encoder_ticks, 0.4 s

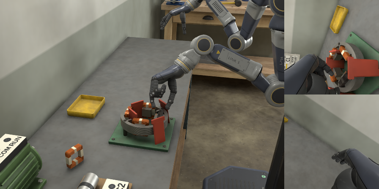R joints 44 24 -13 106 39 -92 -20, 487 -315 1001, 13 19 -97, 98 14 16, 96, tips 15 -12 123, 21 106 124, 4 106 125, -13 107 122, -28 104 102. L joints -31 0 35 114 -24 -73 -16, 438 327 915, -1 54 -84, -100 -1 0, 18, tips 14 -24 125, 15 -70 126, 7 -43 74, -10 -40 66, -21 -39 59. Torso joints 638. Base. Camera 307 1178 1394, 20 -87 -46, -97 -23 1
2544,2323,1899,3255,2488,1000,1816,96,15,-12,123,21,106,124,4,106,125,-13,107,122,-28,104,102,1696,2044,2446,3348,1774,1221,1866,18,14,-24,125,15,-70,126,7,-43,74,-10,-40,66,-21,-39,59,638,0,0,2048

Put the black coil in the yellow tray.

2544,2323,1899,3255,2488,1000,1815,96,15,-12,123,21,106,124,4,106,125,-13,107,122,-28,104,102,1689,2001,2431,3307,1760,1284,1929,9,14,-30,125,15,-63,126,7,-44,74,-10,-40,65,-21,-39,60,638,0,0,2048
